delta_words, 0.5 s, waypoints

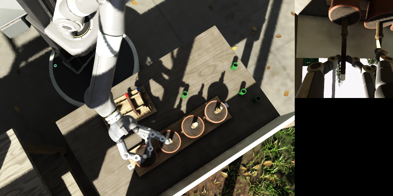R -20 1210 17, 59 35 -73, 78 -1 62, 7, tips 0 -17 175, 30 100 175, 0 13 178, -30 100 175. Base. Camera 1443, -1 98 19, 100 1 0

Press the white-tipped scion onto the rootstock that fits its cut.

R down 13 away 1 tipaway 0 close 7t500530484i500500500m500453468r500500500 B500500500
